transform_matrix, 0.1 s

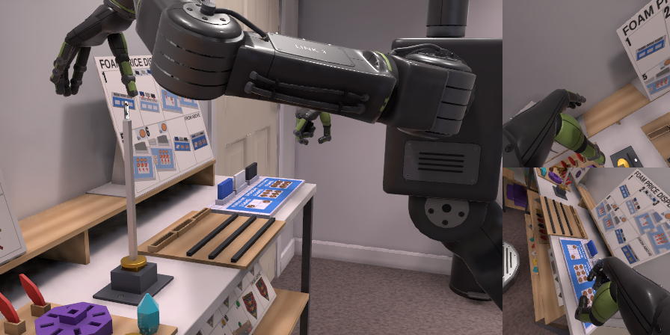R 320 -409 139, 0 -1 -100, 72 69 0, 18, tips 17 24 107, 17 70 108, 6 44 74, -10 40 66, -21 39 60. L 562 190 325, 0 0 -100, -100 0 0, 96, tips 15 12 123, 21 -106 124, 4 -106 125, -13 -107 122, -28 -104 102. Base. Camera 45 958 395, 30 -93 -22, -95 -31 1
right matrix: -0.690 0.724 0.003 0.320 0.724 0.690 -0.007 -0.409 -0.007 -0.003 -1.000 0.139; gripper: 0.018; thumb: 0.017 0.024 0.107; index: 0.017 0.070 0.108; middle: 0.006 0.044 0.074; ring: -0.010 0.040 0.066; little: -0.021 0.039 0.060
left matrix: 0.002 -1.000 -0.002 0.562 -1.000 -0.002 0.000 0.190 0.000 0.002 -1.000 0.325; gripper: 0.096; thumb: 0.015 0.012 0.123; index: 0.021 -0.106 0.124; middle: 0.004 -0.106 0.125; ring: -0.013 -0.107 0.122; little: -0.028 -0.104 0.102
base: 0.000 0.000 0.000

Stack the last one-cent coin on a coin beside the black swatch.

right matrix: -0.691 0.722 -0.003 0.318 0.722 0.691 -0.004 -0.408 -0.001 -0.005 -1.000 0.141
left matrix: 0.001 -1.000 -0.003 0.562 -1.000 -0.001 0.000 0.189 0.000 0.003 -1.000 0.325
